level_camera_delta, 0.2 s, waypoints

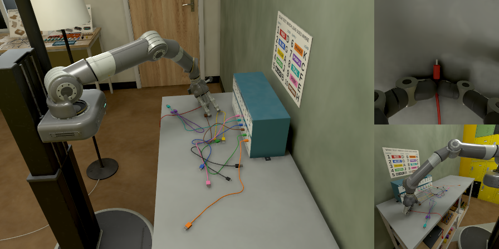R 55 887 1524, 25 97 7, 43 -4 -90, 0, tips 0 -12 158, 30 122 159, 0 9 161, -30 125 157. Base. Camera 893, -3 55 83, 100 5 0

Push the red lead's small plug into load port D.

R500502500500500500500t500508495i500499501m500485491r500494505 B500500500
